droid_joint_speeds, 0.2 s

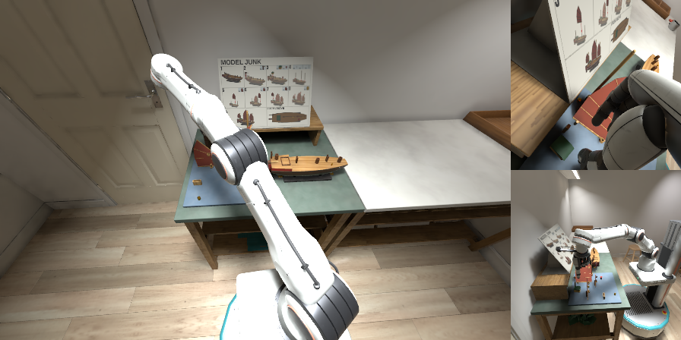R joints -29 48 40 -75 128 68, 715 234 164, 6 11 -99, 4 -99 -11, 25, tips 21 34 176, 21 99 178, 9 61 105, -14 57 94, -30 56 85. Torso joints 382. Base. Head -8 47. Camera 21 147 648, 67 -10 -73, -14 -99 0

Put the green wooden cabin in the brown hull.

[0.00, 0.33, -0.15, 0.23, -0.13, 0.52, 0.81, 0.000, 0.000, 0.000, 0.000, 0.000, 0.000, 0.000, 0.000, 0.000, 0.000, 0.000, 0.000, 0.000, 0.000, 0.000, 0.001, 0.000, 0.000, 0.00, 0.00, 0.00]
